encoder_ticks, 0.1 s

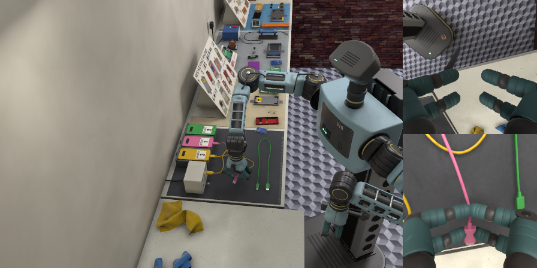R joints 98 39 -116 101 -87 70 104, 461 -158 33, -2 -2 -100, -72 69 0, 0, tips 19 -4 107, 19 5 107, -19 12 107, -19 -13 107. L joints 122 93 -104 138 -78 103 91, 312 318 200, 0 0 -100, 70 71 0, 26, tips 19 21 109, 19 -21 109, -19 -21 109, -19 21 109. Torso joints 678. Base. Camera 844 914 1321, -17 -73 -66, -94 31 -11
3162,2488,733,3200,1052,2844,3237,0,19,-4,107,19,5,107,-19,12,107,-19,-13,107,3433,3105,869,3613,1164,3219,3088,26,19,21,109,19,-21,109,-19,-21,109,-19,21,109,678,0,0,2048

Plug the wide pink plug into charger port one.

3168,2445,740,3133,1086,2846,3435,0,19,10,93,19,-16,83,-19,-10,85,-19,9,85,3435,3104,872,3612,1167,3222,3089,25,19,21,109,19,-20,109,-19,-20,109,-19,21,109,677,0,0,2048
